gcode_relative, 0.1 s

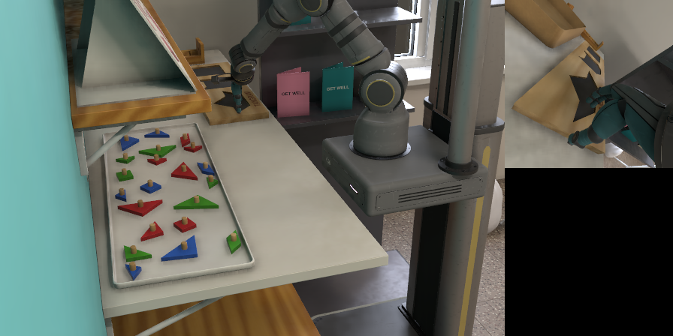R 309 -426 48, -2 -10 -99, -21 -97 11, 62, tips 13 2 104, 20 76 105, 5 76 105. Base. Camera 749 1346 736, -23 -87 -44, -96 27 -3

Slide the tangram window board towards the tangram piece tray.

G91 G1 X0.0 Y0.0 Z0.0 A0.0 B0.0 C0.0 S61.9
